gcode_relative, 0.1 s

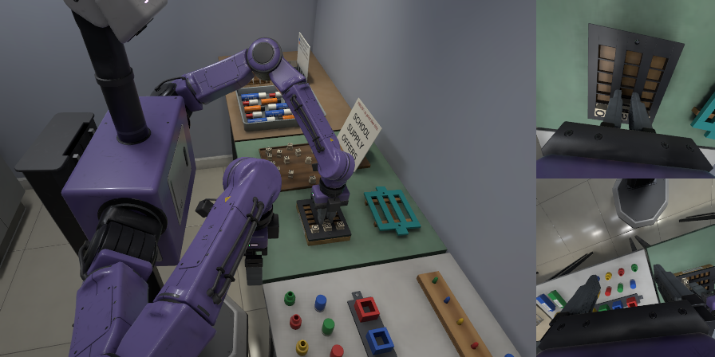R 298 -199 236, 0 0 -100, 0 100 0, 94. L 506 56 45, 0 0 -100, 99 13 0, 17. Base. Camera 307 -588 819, 3 73 -69, 100 -3 1

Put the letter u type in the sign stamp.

T2 G91 G1 X0.0 Y0.0 Z0.0 A0.0 B0.0 C0.0 S27.1
